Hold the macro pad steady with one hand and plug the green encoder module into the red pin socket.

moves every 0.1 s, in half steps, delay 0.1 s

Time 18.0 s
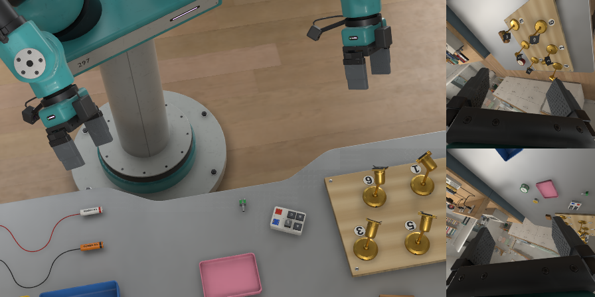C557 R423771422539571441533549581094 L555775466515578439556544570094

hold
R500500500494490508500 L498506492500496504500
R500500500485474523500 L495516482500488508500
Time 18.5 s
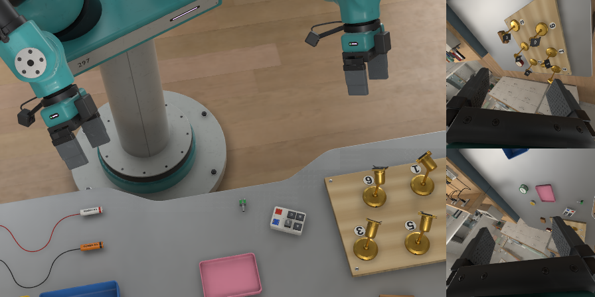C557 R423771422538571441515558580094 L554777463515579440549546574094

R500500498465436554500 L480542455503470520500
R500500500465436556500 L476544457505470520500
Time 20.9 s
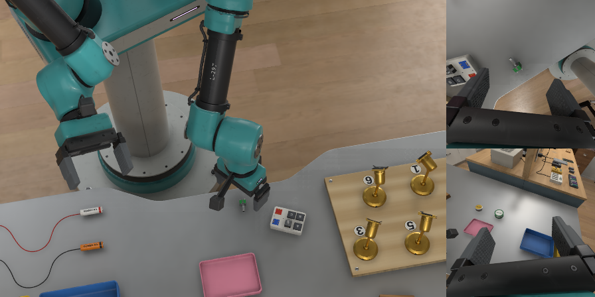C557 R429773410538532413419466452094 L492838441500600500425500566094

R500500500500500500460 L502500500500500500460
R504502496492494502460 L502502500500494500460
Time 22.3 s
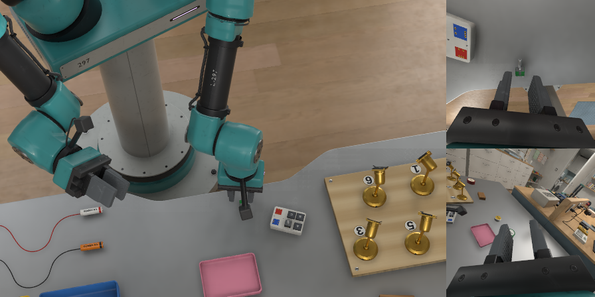C557 R437778404584509446461440430030 L492843441500600500400500506030

R510512492496464508500 L500506502500480500500
R504510494498474506500 L500504500500488500500
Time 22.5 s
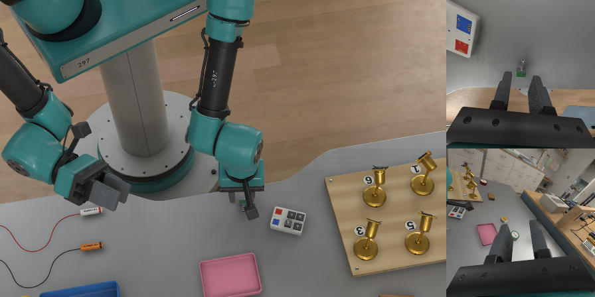C557 R439779404590510458473438426030 L492844441500600500400500496030

R500504498
R500500500500498502500 L500500500
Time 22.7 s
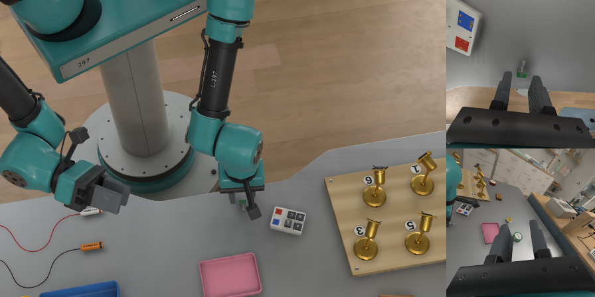C557 R439780403593512465480438425030 L492844441500600500400500493030

hold
R500500498
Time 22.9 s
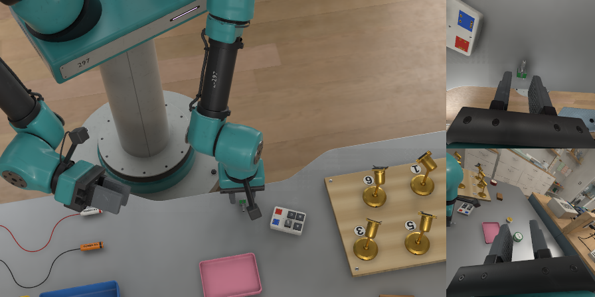C557 R439780403593513466481437424030 L492844441500600500400500493030

R502504498500490502500 L500504502
R506510496500476506500 L500512504500498500500
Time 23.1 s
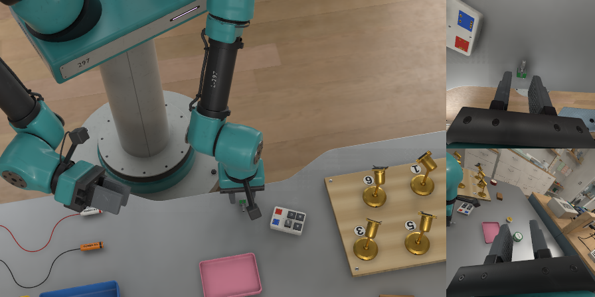C557 R439780403593513467482437424030 L492844441500600500400500493030

R508514496502468510500 L502516504
R508516496505466514500 L502514502
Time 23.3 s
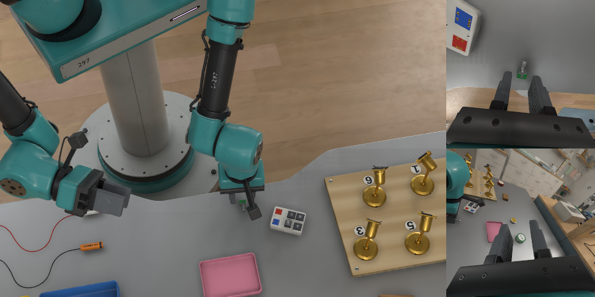C557 R440781403596516477492437423030 L492846442500600500400500492030

R504512496503476512500 L500508500
hold
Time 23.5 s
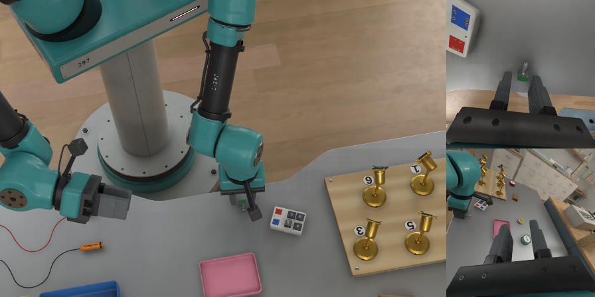C557 R441783402597521489504438421030 L492847442500600500400500492030

R500500500
L500500500500500500470
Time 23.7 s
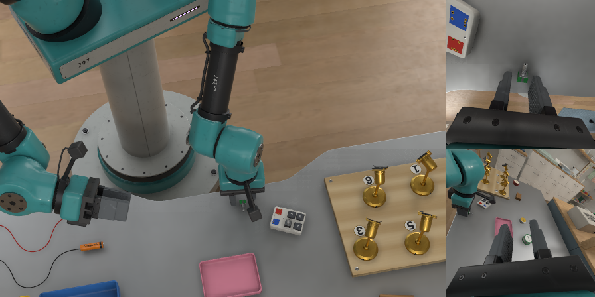C557 R441784402597522491507438422030 L492847442500600500400500492030

hold
hold
